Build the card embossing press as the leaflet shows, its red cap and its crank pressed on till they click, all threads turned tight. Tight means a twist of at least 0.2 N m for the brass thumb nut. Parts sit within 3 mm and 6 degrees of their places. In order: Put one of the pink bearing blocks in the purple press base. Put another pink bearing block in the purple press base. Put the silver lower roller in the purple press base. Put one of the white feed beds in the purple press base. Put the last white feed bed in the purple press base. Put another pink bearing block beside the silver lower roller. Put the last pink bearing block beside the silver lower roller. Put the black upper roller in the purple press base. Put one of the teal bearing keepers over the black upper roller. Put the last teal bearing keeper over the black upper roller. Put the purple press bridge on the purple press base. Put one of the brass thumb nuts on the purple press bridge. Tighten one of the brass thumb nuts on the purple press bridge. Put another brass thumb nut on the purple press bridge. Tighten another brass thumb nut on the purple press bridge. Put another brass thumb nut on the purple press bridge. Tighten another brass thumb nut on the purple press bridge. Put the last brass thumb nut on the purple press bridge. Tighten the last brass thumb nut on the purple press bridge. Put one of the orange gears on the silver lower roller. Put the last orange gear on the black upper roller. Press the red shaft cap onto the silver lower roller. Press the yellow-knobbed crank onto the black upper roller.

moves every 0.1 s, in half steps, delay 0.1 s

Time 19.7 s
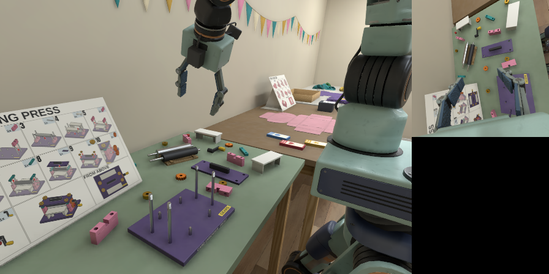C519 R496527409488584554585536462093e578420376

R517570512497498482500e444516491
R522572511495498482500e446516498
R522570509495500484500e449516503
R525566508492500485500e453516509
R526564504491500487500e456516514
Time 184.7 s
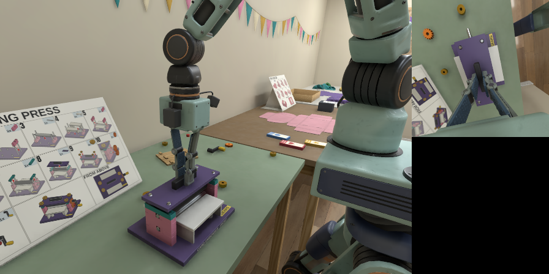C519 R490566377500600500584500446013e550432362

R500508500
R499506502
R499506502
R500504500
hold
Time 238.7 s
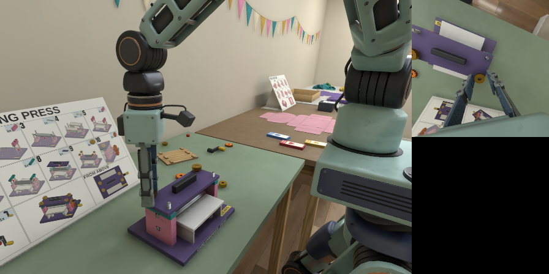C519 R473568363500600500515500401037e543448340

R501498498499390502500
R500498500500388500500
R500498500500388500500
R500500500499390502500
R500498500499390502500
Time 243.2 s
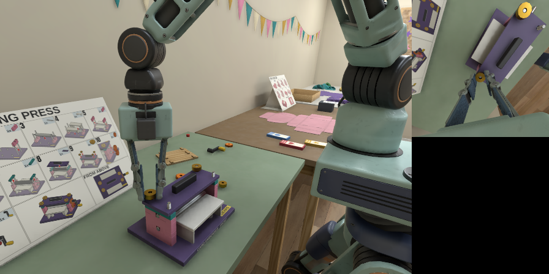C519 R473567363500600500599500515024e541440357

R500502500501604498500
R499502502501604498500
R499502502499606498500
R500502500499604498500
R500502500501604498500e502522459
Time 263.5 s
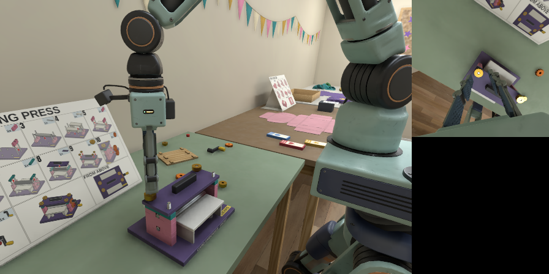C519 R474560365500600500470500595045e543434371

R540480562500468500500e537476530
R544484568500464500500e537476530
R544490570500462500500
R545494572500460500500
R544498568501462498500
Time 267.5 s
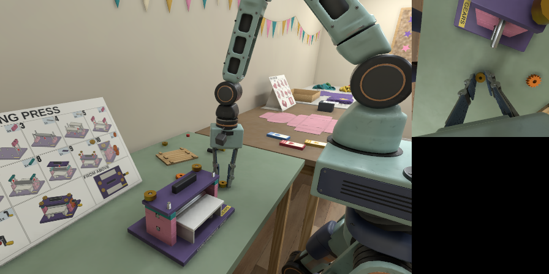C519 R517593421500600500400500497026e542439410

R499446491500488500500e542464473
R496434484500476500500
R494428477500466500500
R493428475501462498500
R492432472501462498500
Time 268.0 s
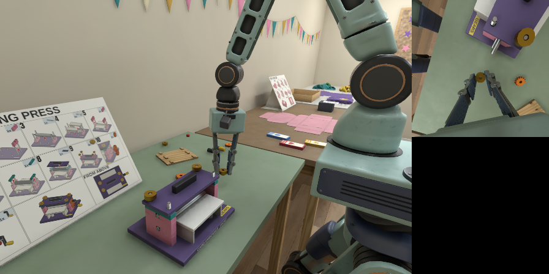C519 R516578418499600500402499481026e554430403

R492434470500462500500
R491434468498462499500
R492438464498462499500
R488440457500462500500
R489446453500462500500
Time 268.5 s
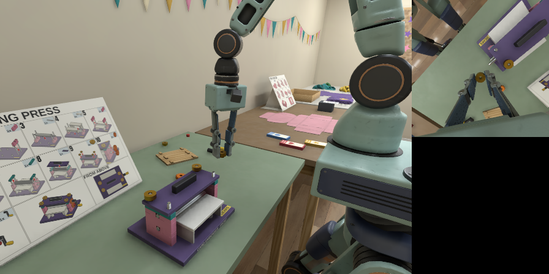C519 R514558408500600500417500445026e572421394

R489456453498462499500
R489468455498464499500
R487494452498464499500
R488516450500468500500
R489524461500474500500
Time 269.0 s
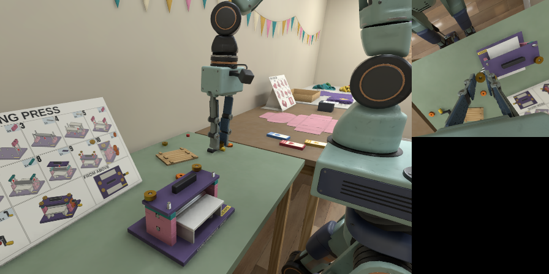C519 R511550397500600500438500422026e575420390

R494520473500482500500
R496512486
R499504496500498500500
hold
hold
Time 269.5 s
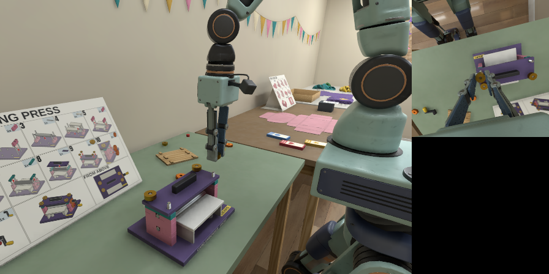C519 R509555390500600500449500414026e571421391

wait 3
R499508502
R497518503
R495526503
R495530503
R495530503
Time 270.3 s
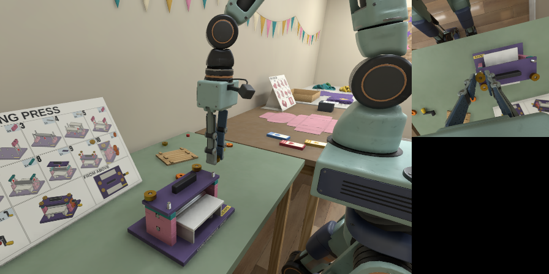C519 R508558391500600500450500414026e567422392

R498528501
R500522500
R500514500
R500506500
hold
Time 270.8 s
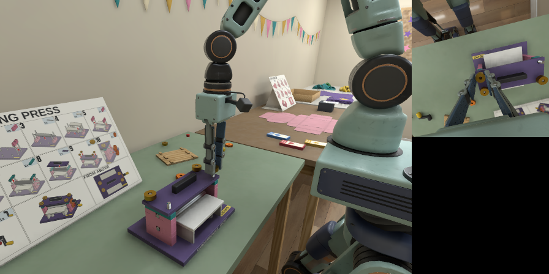C519 R508564391500600500449500414026e562425394

hold
hold
R500506500
R500512500
R500514500
R499510502
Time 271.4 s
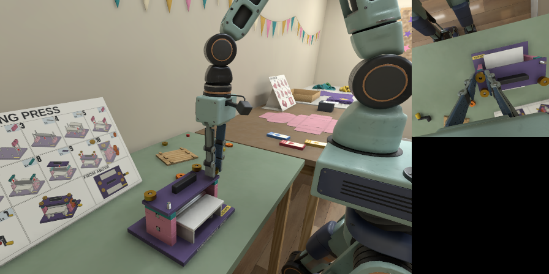C519 R508566391500600500450500414026e560425394

hold
hold
R499510502498546499500
R499510502498592499500
R500510500500610500500
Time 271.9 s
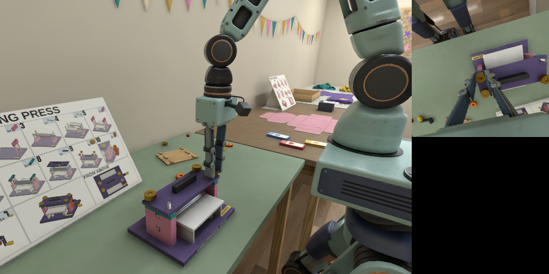C519 R508566391500600500439500421026e560425394

R500510500500614500500e490502472
R500510500500614500500e490502472
R500510500499612498500e491502476
R500510500499612498500
R500508500501614498500
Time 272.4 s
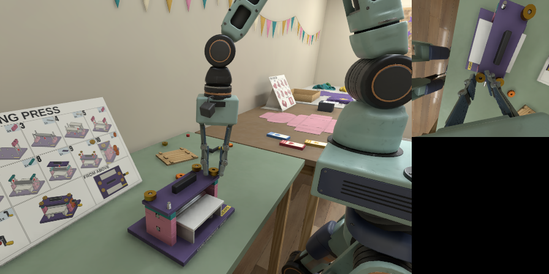C519 R508566391500600500401500511026e560425388

R502508501500614500500
R502508501498614499500
R502508501498614499500
R502508499499614498500
R502508499499614498500
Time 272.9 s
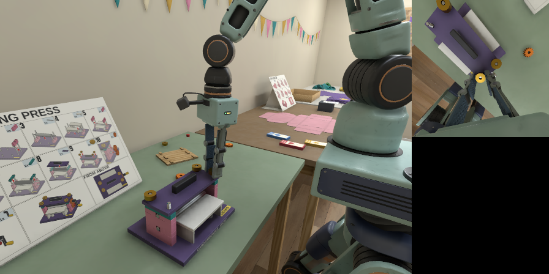C519 R508566391499600500459500591025e559425383

R502508499499614498500
R503508497499610498500e490506472
R503508497499610498500e490506470
R503506497499612498500e492506472
R503506497498612499500
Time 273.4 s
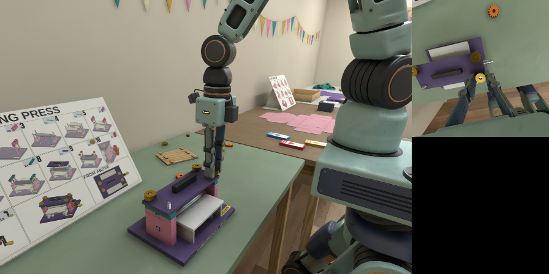C519 R508566392500600500558500581025e558426376

R501506496498614499500
R501506496499612498500
R502506494499612498500
R502506494498614499500
R502506494498614499500e491512462
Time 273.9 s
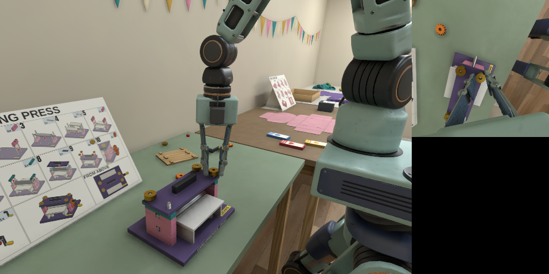C519 R508566392500600500600500492025e557427370

R502506494499614498500
R500506494499614498500
R500506494499614498500
R500506494499612498500
R500506494498614499500
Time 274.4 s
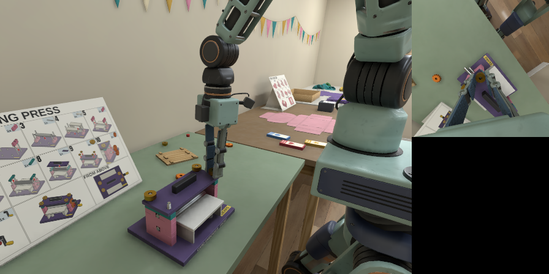C519 R508566392500600500544500410025e556430360

R499506496498614499500
R499506496499606498500e489528448
R499506496499566498500
hold
hold
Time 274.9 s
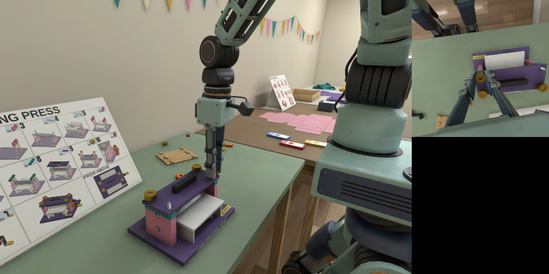C519 R508566391500600500456500410025e554435349

R499504496500502500500
hold
hold
R501504496498484499511
R501504496498464501500
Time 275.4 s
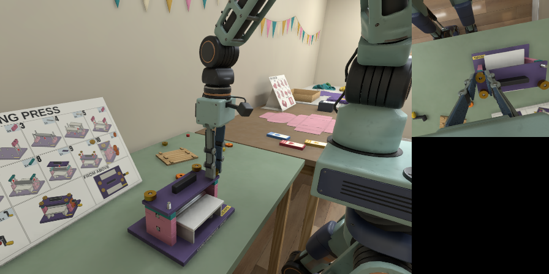C519 R508566391500600500454500411025e555435348

R501504496499432502500
R500500500499404502500
R500498500500394500500
R498498499500390500500
R499500498499390502500
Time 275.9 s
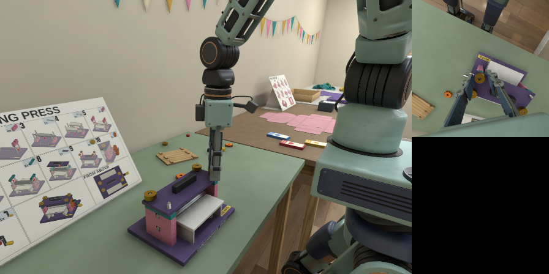C519 R508567391500600500519500402036e556431357

R499500502499392502500
R501498502499390502500
R500498500501390502500
R500500500502392501500
R500500500500388500500
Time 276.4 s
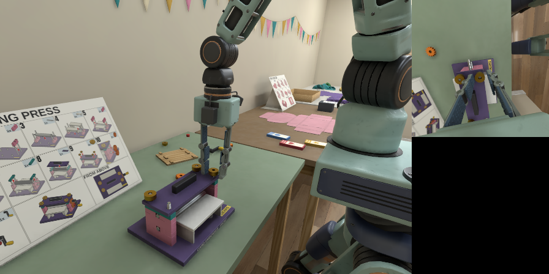C519 R508567391500600500594500466036e557427368

R500500500500392500500
R500498500499390502500
R500498500499392502500
R499500502502390501500e501498517
R500500500502388501500
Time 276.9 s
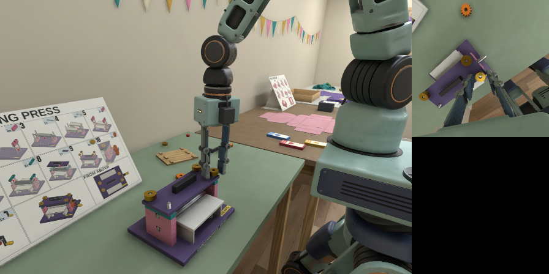C519 R508567391500600500578500563036e558426376

R501500498500388500500
R500500500500390500500
R499500502500392500500
R500500500500388500500
R500500500499390502500
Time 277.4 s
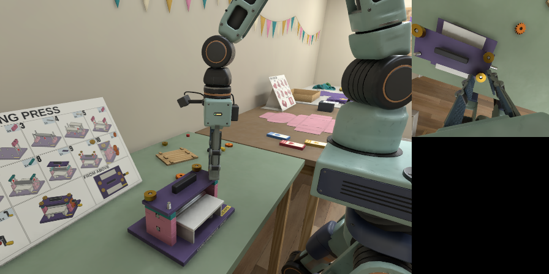C519 R508567391500600500485500599036e559425381

R500500500501390502500
R501500502502392501500
R500500500500392500500
R500500500500390500500
R500500500500392500500e500500513
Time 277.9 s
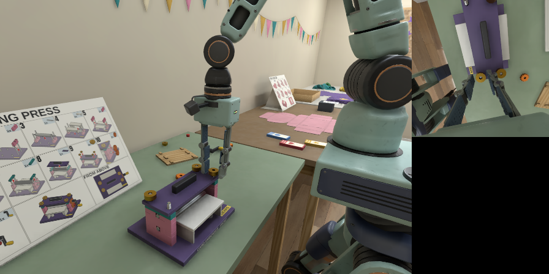C519 R508567391500600500407500538036e559425387

R500500500500398500463
R500500500500440500500
R500500500500496500500
R500500500500548500500
R500500500500586500500
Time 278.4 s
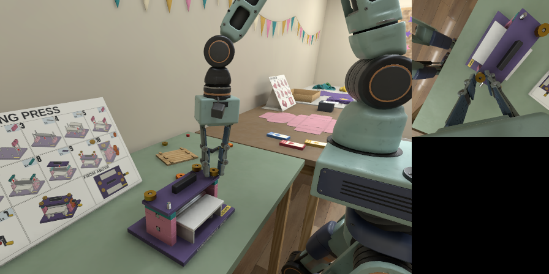C519 R508567391500600500403500475026e559425389

R502500501500600500500
R502500501500604500500
R502500501500604500500
R502500501498604499500
R502500501498606499500
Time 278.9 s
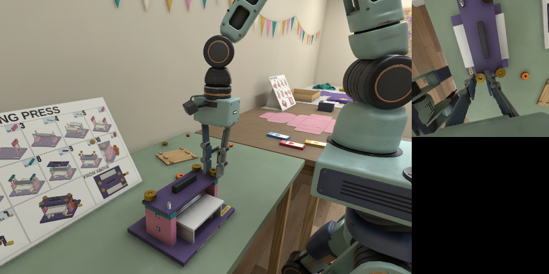C519 R508567391500600500419500559025e559425385

R502500501499604498500
R502500501499604498500e496502474
R502500499499604498500
R502500499499602498500
R502500499499604498500
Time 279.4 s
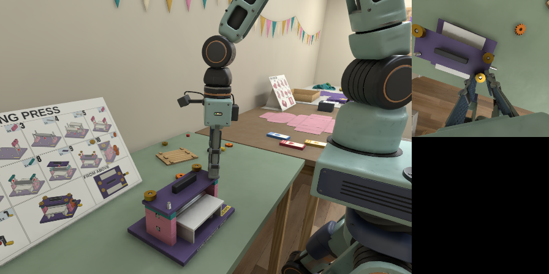C519 R508567391500600500504500600025e559425380

R502500499499604498500
R502500499498604499500
R502500499500606500500
R501500498499604498500
R501500498499604498500
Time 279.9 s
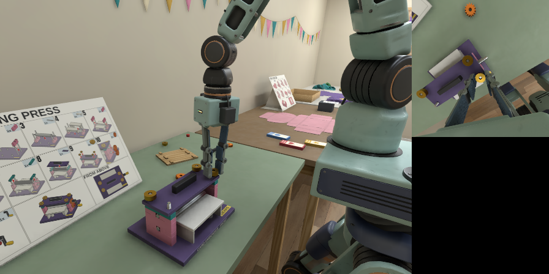C519 R508567392500600500585500553025e558426374

R501500498499604498500e495506467
R501500498500602500500
R501500498501602498500
R501500498499602498500
R501500498499602498500
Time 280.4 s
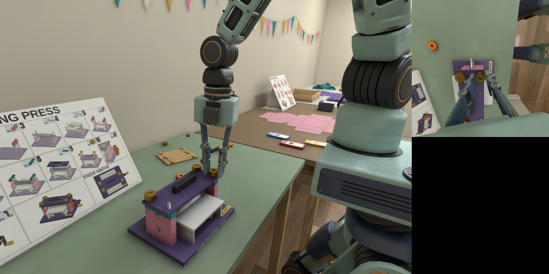C519 R508567392500600500591500459025e557428367

R501500498501604498500
R501502498501606498500e493516456
R501502498499604498500
R501502498499602498500
R500502500499602498500
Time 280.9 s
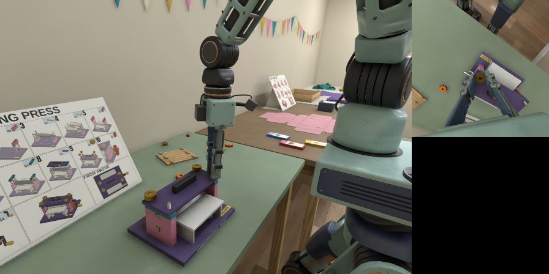C519 R508567392500600500508500400025e555432355

R500502500501596498500
R500502500500560500500
R500502500500522500500
hold
hold
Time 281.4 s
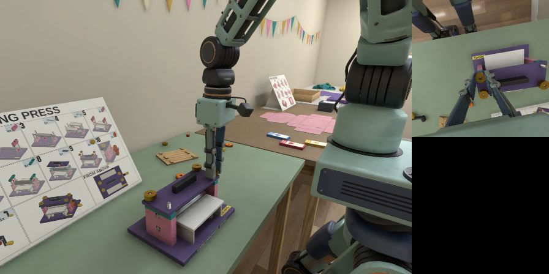C519 R508567392500600500454500411025e554435349

R500500500500482500512
R500500500500462500500
R500500500500432500500
R499500502499404502500
R500500500499390502500
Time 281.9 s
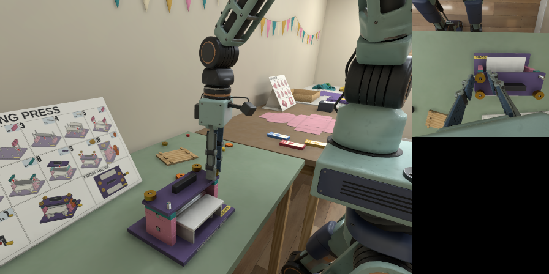C519 R508567391500600500480500402037e555433353

R500498500501388502500
R500498500502388501500
R500500500500390500500e503490532
R500500500500390500500
R500500500499388502500
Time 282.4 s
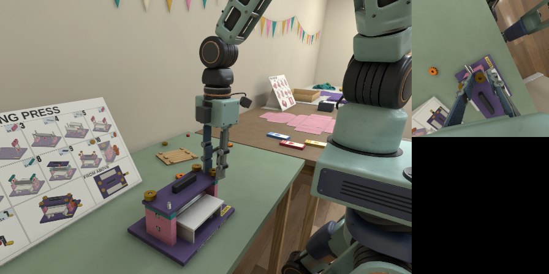C519 R508567391500600500574500432037e556428364

R500498500499390502500
R500500500500390500500
R500500500502388501500
R500500500499388502500
R500498500499388502500
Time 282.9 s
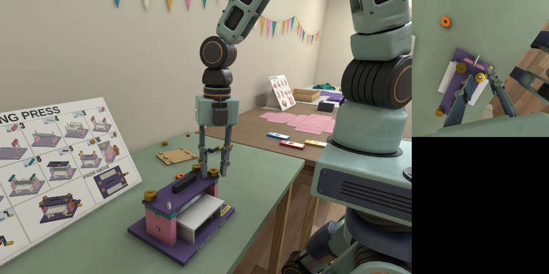C519 R508567391500600500596500529037e558426372

R500500500500388500500
R500500500502390501500
R500500500502388501500
R500500500500388500500
R500500500500390500500
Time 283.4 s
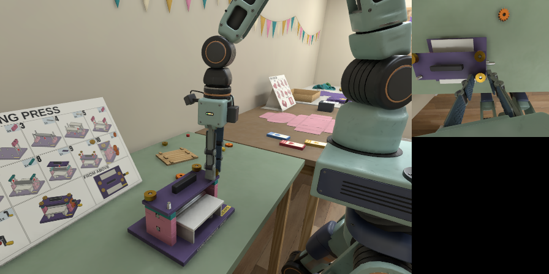C519 R508567391500600500523500597037e559425379

R500500500500390500500
R502500501500388500500e502498513
R500500500500388500500
R500500500500400500463
R500500500500442500500
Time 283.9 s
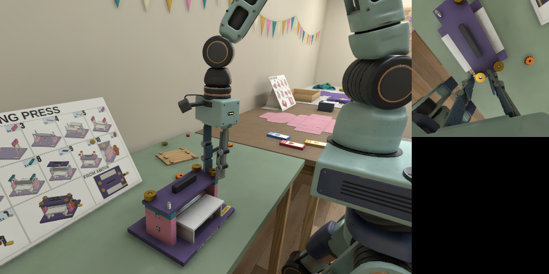C519 R508567391500600500428500569037e559425384

R500500500500494500500
R500500500500548500500
R501500498500586500500
R501500498500602500500
R501500498500606500500
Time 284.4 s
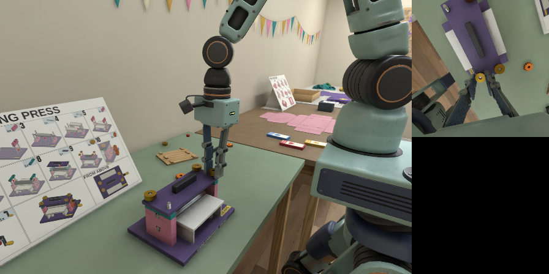C519 R508567391500600500433500574024e559425384

R500500500498602499500
R500500500498604499500
R501500498498606499500
R501500498498604499500e497502474
R501500498498606499500
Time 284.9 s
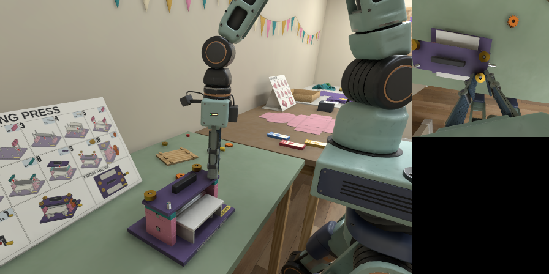C519 R508567391500600500523500597024e558425379

R501500498498604499500
R500500500498604499500
R500500500498604499500
R501500498498604499500
R501500498498602499500
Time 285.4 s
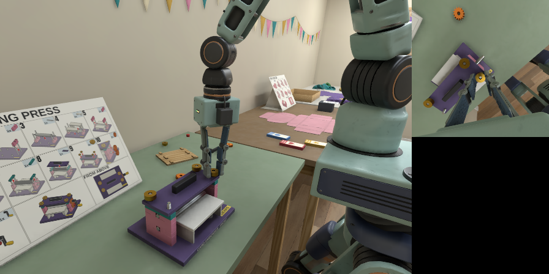C519 R508567391500600501594500535024e558426373

R501500498498604499500e494506471
R501500498498604499500
R501500498498604499500
R501500498498604499500
R501502498498604499500
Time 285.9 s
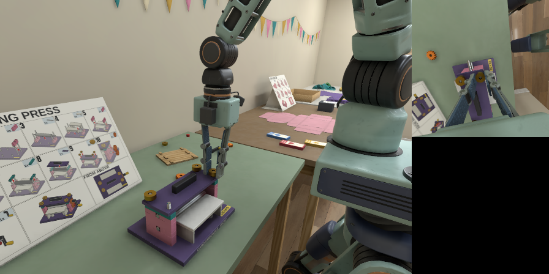C519 R508567392500600500582500443024e556428365

R501502498499602498500e493516460
R500502500499602498500
R500502500499604498500
R500502500499602498500
R500502500499596498500
